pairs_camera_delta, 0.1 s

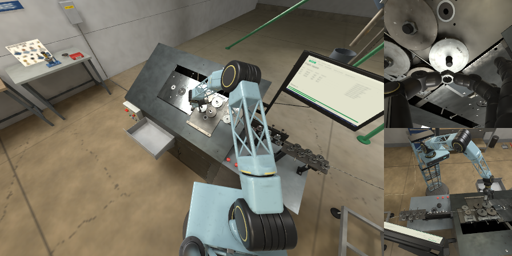R 81 -219 1199, 24 4 97, -95 20 23, 19, tips 0 -23 157, 30 94 176, 0 19 160, -30 96 176. Base. Camera 1939, 0 -61 -80

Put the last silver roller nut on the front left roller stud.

position x=+1 y=+0 z=+17 rotation rx=-0.3 ry=+0.0 rz=-4.7 grip=-15 thumb thumb_x=+0 thumb_y=+5 thumb_z=-2 index index_x=+0 index_y=+1 index_z=+0 middle middle_x=+0 middle_y=-9 middle_z=-4 ring ring_x=+0 ring_y=+0 ring_z=+0 | base forward=+0 left=+0 turn_left=+0.0
